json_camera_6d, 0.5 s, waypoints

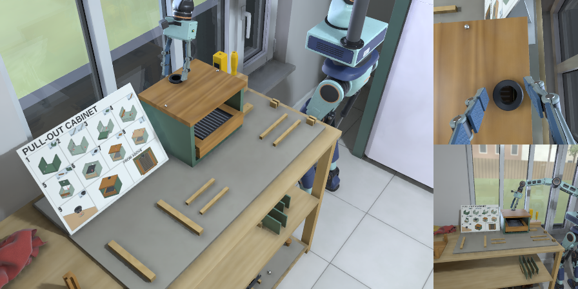R -146 -253 1542, -16 91 39, -89 -30 33, 64. Base. Camera 1119, 0 -73 -68
{"arm": {"position": [-0.146, -0.253, 1.542], "rotation": [-0.418, 0.295, -0.859, -0.895, -0.297, 0.333], "gripper": 0.064}, "base": [0.000, 0.000, 0.000]}

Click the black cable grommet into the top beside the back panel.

{"arm": {"position": [-0.145, -0.245, 1.550], "rotation": [-0.418, 0.294, -0.859, -0.895, -0.297, 0.333], "gripper": 0.064}, "base": [0.000, 0.000, 0.000]}
